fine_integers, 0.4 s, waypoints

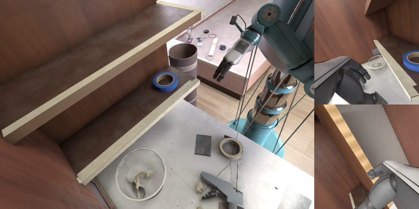R 440 -126 902, 10 95 -28, 100 -9 3, 96, tips 15 -12 123, 21 106 124, 4 106 125. L 348 135 334, 37 -9 -92, -52 -85 -13, 37, tips 15 -20 124, 21 -73 125, 4 -73 125. Camera 502 651 777, 14 -65 -75, -99 -3 -16
43997,-12642,90205,-14860,-13899,-11452,9600,1503,-1200,12308,2122,10562,12426,404,10631,12533,34774,13461,33447,-29364,8642,-6071,3740,1467,-2047,12396,2083,-7282,12501,375,-7291,12490

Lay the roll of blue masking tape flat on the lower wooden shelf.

done
